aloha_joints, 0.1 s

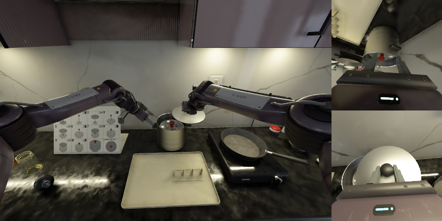R joints 112 10 -120 58 -44 -1 -42, 790 -61 1117, 72 10 -68, 14 -99 0, 35. L joints 108 38 -108 70 -50 23 -95, 701 167 1084, 39 -45 -80, 75 66 -1, 54. Torso joints 744. Base. Head 6 30. Camera 148 12 1480, 86 9 -50, 11 -99 0
[1.886, 0.657, -1.892, 1.226, -0.875, 0.406, -1.652, 0.49, 1.957, 0.174, -2.101, 1.017, -0.765, -0.015, -0.742, 0.32, 0.744, 0.000, 0.000, 0.000, 0.107, 0.521]

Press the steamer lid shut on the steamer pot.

[1.889, 0.683, -1.901, 1.234, -0.874, 0.422, -1.685, 0.49, 1.929, 0.047, -2.077, 0.921, -0.800, -0.027, -0.709, 0.23, 0.744, 0.000, 0.000, 0.000, 0.107, 0.521]
